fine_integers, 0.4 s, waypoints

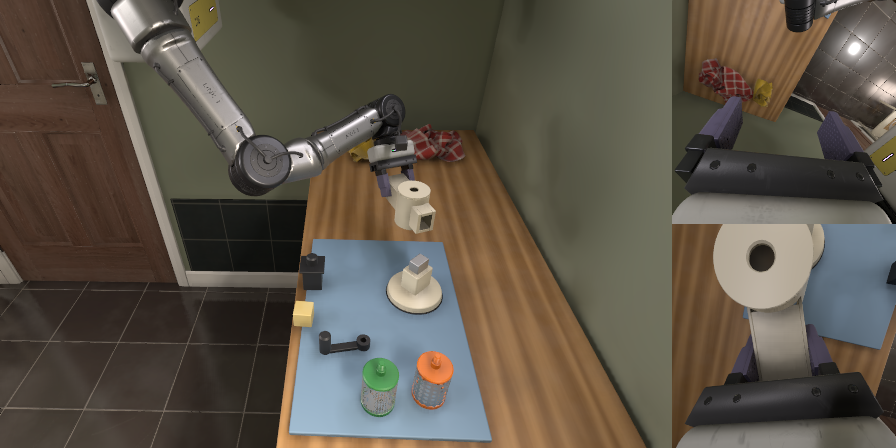R 539 -248 149, 20 -53 -82, -94 -35 0, 48. L 495 2 560, -2 -16 -99, -96 -28 7, 94. Camera 412 -1063 679, -1 79 -61, 100 2 0
53858,-24836,14924,22284,-15462,6968,4776,49515,161,55959,24031,-17971,1123,9400

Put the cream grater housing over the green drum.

49657,-38912,17745,23702,-13753,7453,3793,49510,135,55948,24029,-17975,1114,9400
